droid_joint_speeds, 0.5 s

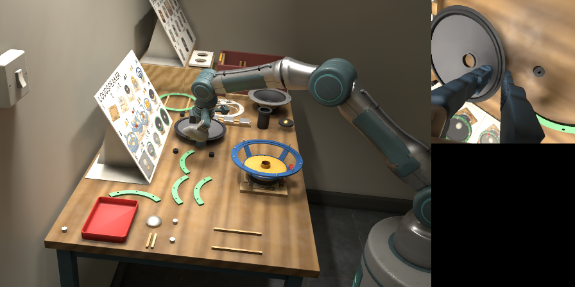R joints 1 48 63 -18 61 -24, 764 -80 24, 15 -27 -95, -48 82 -30, 22. Torso joints 15. Base. Camera 185 1121 762, 35 -80 -49, -90 -44 8

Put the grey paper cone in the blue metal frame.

[0.01, 0.01, -0.02, 0.00, 0.01, -0.01, 0.79, 0.000, 0.000, 0.000, 0.000]
